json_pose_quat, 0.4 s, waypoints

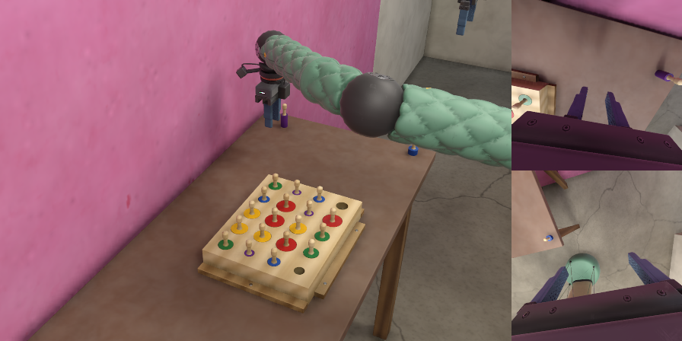R 635 -277 317, 0 0 -100, 14 -99 0, 110. L 961 213 128, 0 0 -100, 14 -99 0, 34. Camera 158 1380 942, 49 -66 -57, -81 -59 -1
{"right": {"position": [0.635, -0.277, 0.317], "rotation": [0.002, -0.998, -0.069, 0.001], "gripper": 0.110}, "left": {"position": [0.961, 0.213, 0.128], "rotation": [0.002, -0.998, -0.068, 0.002], "gripper": 0.034}}

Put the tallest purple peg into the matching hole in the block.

{"right": {"position": [0.635, -0.277, 0.316], "rotation": [0.001, -0.998, -0.069, 0.001]}, "left": {"position": [1.024, 0.064, 0.108], "rotation": [0.002, -0.998, -0.068, 0.000]}}
